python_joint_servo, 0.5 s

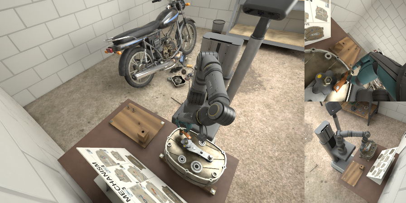R joints -18 0 12 95 -34 107 120, 362 60 143, -1 -5 -100, -6 -100 5, 12, tips 13 22 104, 13 57 106, 5 36 58. Torso joints 350. Base. Camera 700 189 695, -52 -44 -73, -60 79 -6
arm.servo_j([-0.321, -0.005, 0.209, 1.664, -0.586, 1.867, 2.098])
arm.gripper.move(0.012)
arm.move_thumb(0.013, 0.022, 0.104)
arm.move_index(0.013, 0.057, 0.106)
arm.move_middle(0.005, 0.036, 0.058)
torso.move(0.350)
base.move(0.000, 0.000, 0.000)

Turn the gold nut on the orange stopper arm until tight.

arm.servo_j([-0.450, -0.355, 0.087, 1.990, -0.660, 1.385, 1.455])
arm.move_thumb(0.013, 0.021, 0.104)
arm.move_middle(0.005, 0.036, 0.061)
